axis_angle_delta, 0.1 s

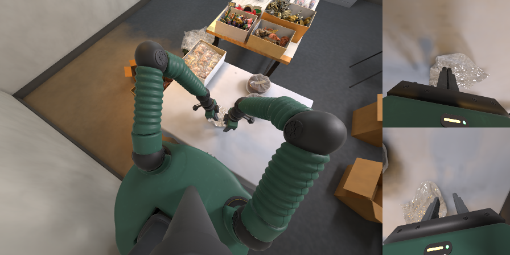R 442 2 44, -2 4 -100, -93 -35 0, 40. L 472 82 18, 15 -40 -90, 94 35 0, 2. Camera 78 30 787, 31 19 -93, 53 -85 0

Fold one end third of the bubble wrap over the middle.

right position: 0.3 0.1 -1.9; rotation: -0.36 0.92 0.14 0.3
left position: 0.1 0.1 -0.3; rotation: 0.77 0.63 0.11 0.2; gripper: 0.0
